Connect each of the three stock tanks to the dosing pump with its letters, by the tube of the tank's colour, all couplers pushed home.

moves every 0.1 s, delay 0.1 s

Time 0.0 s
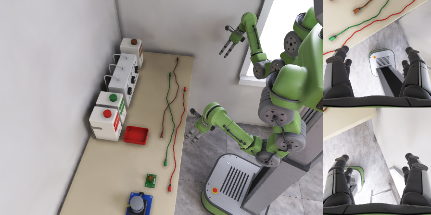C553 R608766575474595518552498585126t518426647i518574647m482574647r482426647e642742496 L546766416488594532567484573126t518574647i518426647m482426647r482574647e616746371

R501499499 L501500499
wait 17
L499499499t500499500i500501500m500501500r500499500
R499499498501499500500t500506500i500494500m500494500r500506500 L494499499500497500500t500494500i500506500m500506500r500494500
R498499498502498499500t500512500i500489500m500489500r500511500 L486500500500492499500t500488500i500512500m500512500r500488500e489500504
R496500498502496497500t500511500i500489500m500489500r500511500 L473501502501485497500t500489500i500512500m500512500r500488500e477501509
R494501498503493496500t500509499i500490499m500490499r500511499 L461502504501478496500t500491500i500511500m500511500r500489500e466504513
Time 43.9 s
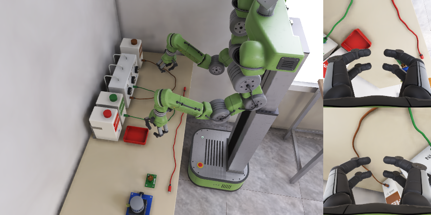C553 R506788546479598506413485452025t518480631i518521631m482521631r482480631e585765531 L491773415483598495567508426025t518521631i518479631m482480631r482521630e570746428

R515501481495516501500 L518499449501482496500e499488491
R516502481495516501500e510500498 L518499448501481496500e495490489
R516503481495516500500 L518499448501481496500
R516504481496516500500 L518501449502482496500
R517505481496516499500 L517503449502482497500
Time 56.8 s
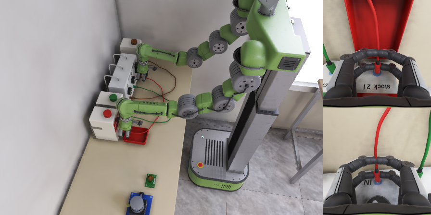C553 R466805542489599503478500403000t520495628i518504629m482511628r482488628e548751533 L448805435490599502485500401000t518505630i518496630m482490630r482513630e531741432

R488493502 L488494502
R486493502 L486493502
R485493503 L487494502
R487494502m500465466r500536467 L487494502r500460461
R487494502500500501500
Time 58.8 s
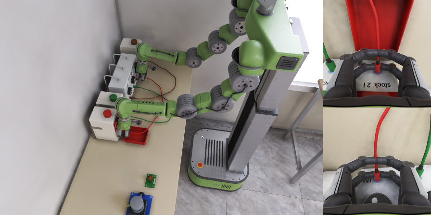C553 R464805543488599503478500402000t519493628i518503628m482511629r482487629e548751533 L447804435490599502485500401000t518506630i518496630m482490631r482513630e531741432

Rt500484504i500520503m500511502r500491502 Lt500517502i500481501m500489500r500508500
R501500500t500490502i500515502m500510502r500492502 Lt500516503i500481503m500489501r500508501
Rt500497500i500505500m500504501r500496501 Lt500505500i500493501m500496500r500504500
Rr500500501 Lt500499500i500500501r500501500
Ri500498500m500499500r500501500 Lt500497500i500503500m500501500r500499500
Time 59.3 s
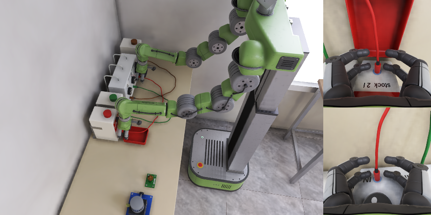C553 R464805543488599503478500403028t519478631i518523631m482522631r482478631e548751533 L447804435490599502485500401031t518523631i518477630m482478630r482522630e531741432

Rt500501500m500499500
hold
Rm500499500
hold
R504495500t500498500i500502500m500502500r500498500 L503495499t500502500i500498500m500498500r500502500
R507489499500500501500 L507488499500500501500
R516479498500500503500 L515479497500500504500
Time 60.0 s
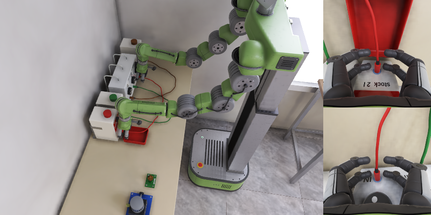C553 R465804542488599503478500403027t519478631i518522631m482521631r482478631e549752533 L447803435490599502485500401027t518522631i518479631m482478630r482522630e531741432

R527469499501500505500 L525470493500500506500
R536465500501500506500 L532466489499500507500
R542468501501500506500 L535467486499500507500
R544472502501500506500 L536471485498500506500
R543474503500500506500 L535474484498499506500
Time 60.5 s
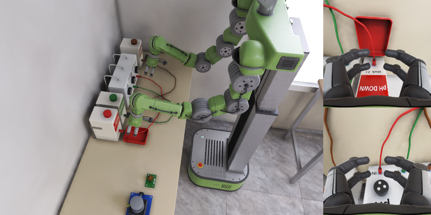C553 R482788542477597505478500402030t519477631i518523631m482523631r482477631e563760532 L462787429477597501485497401030t518523631i518477631m482477630r482523630e548746430

R541476503500500505500 L533477485498499506500
R538478504500500504500 L530479486498500506500
R530483503500500503500 L524483489499500504500
R519489501500500502500 L516489493499500502500
R510495501500500501500 L508494496
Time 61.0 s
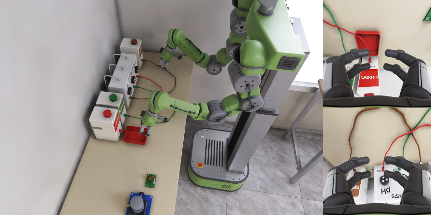C553 R500777543468595505478498402030t519477631i518523631m482523631r482477631e580764531 L477776422467594498487493401030t518523631i518477631m482477630r482523630e567749429

R504498501 L502498499500500500500
hold
hold
L502499500
hold
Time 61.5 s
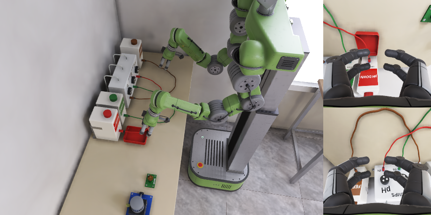C553 R502776544468595505478498402030t519477631i518523631m482523631r482477631e582764531 L478775422467594498487493401030t518523631i518477631m482477630r482523630e568749429

hold
L501499499
R501499499 L501500499
hold
hold
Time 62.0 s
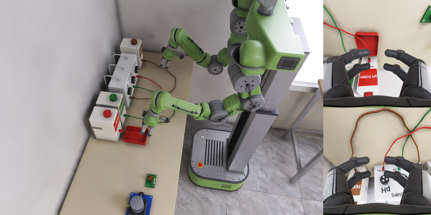C553 R502776543468595505478498402030t519477631i518523631m482523631r482477631e582764531 L478775421467594498487493401030t518523631i518477631m482477630r482523630e569749429

hold
hold
L501499500
hold
hold
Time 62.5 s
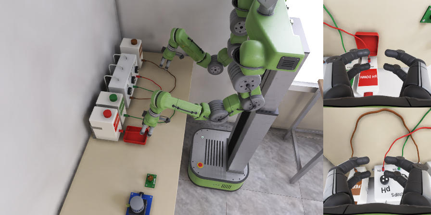C553 R502776543468595505478498402030t519477631i518523631m482523631r482477631e582764531 L478775421467594498487493401030t518523631i518477631m482477630r482523630e569749429

hold
hold
hold
hold
hold
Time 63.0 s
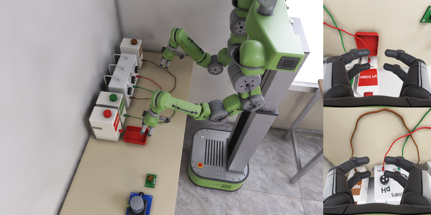C553 R502776543468595505478498402030t519477631i518523631m482523631r482477631e582764531 L478775421467594498487493401030t518523631i518477631m482477630r482523630e569749429

done
